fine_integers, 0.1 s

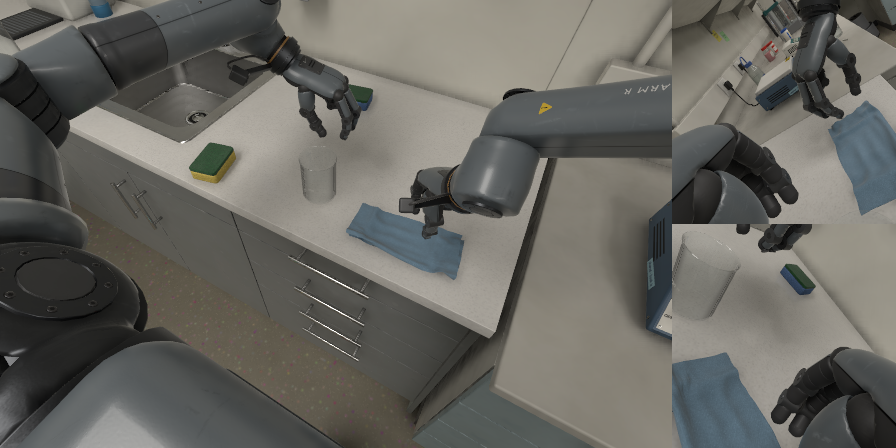R 516 95 91, 0 0 -100, 85 53 0, 36, tips 17 20 123, 26 73 125, 6 73 124, -13 40 66. L 583 315 149, 6 -20 -98, -28 94 -21, 27, tips 17 -25 124, 26 -69 125, 6 -69 125, -13 -40 66. Camera 115 38 555, 53 31 -79, 50 -87 0
51605,9546,9091,15158,27511,-75,3614,1662,2038,12343,2588,7281,12474,560,7323,12427,-1312,4036,6641,58297,31538,14885,-4412,30637,-3192,2748,1675,-2488,12357,2550,-6886,12492,560,-6886,12497,-1308,-3990,6626

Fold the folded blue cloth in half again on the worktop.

53260,12615,8184,14054,28024,37,3613,1669,2063,12344,2629,7255,12471,560,7279,12423,-1348,4019,6595,58924,33067,14826,-4062,30576,-3664,2763,1683,-2434,12431,2523,-6893,12489,560,-6891,12494,-1336,-3995,6574
